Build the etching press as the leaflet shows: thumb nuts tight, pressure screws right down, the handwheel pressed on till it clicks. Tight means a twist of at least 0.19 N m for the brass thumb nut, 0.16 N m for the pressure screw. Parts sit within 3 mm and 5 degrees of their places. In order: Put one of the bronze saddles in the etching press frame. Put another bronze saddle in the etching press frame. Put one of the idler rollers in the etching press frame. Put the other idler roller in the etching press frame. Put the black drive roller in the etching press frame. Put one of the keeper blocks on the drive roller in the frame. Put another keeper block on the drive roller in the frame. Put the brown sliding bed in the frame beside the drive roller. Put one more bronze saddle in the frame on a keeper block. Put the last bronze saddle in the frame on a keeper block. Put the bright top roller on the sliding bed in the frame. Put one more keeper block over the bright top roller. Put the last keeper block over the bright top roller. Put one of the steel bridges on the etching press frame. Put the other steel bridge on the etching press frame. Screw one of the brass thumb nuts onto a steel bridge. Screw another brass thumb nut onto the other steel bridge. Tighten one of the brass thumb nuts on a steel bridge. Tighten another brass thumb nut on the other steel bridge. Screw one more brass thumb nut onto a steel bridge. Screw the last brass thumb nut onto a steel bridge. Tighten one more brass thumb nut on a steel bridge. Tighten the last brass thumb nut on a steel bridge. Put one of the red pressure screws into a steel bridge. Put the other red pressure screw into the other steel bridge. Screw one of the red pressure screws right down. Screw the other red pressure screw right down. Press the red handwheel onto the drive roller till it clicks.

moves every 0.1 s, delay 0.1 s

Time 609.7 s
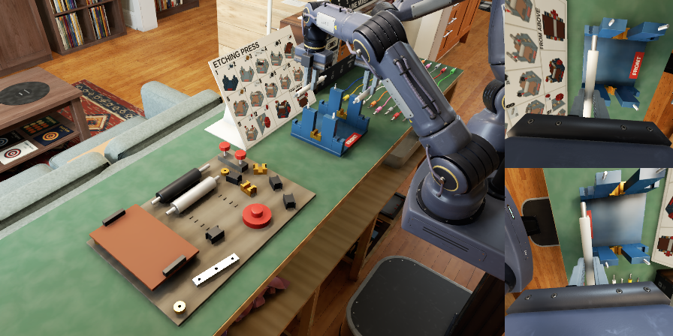C539 R598650531500600499424500565015e670560532 L552650539500600500576500436015e574580464

B500485500
hold
hold
hold
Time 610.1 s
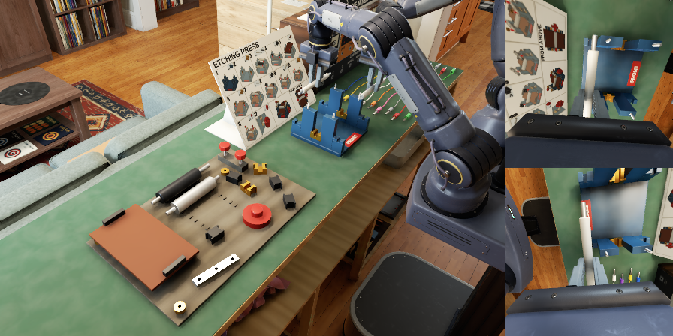C539 R600650534500600499424500565015e672560534 L554650542500600500576500436015e577580467

hold
hold
L502509505
L503519509500499500500
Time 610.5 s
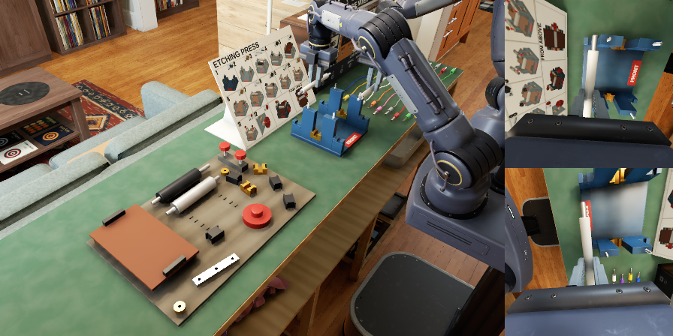C539 R600650534500600499424500565015e672560534 L554651542500600500576500436015e576581468

L502527507
L501530502
L501532499
L501532499
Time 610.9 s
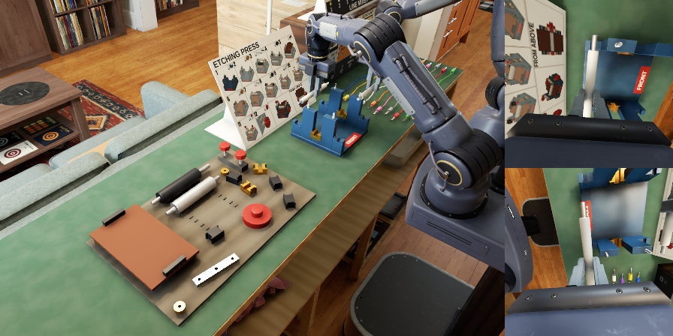C539 R600650534500600499424500565015e672560534 L555664544500600500577500436015e575585471

L500529499
L501523499
L501514499
hold
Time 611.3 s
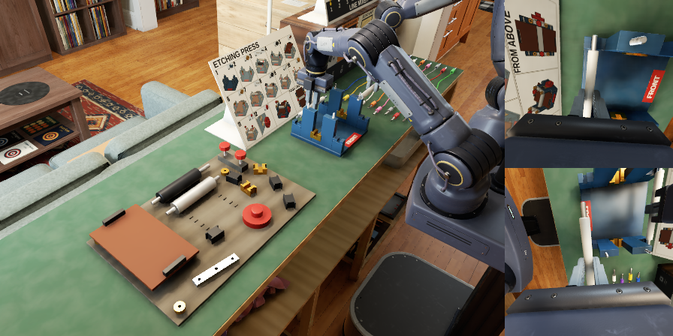C539 R600650534500600499424500565015e672560534 L555675544500600500577500436015e573589473

hold
hold
L501499499
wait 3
L501500499
L501502499
L501504499
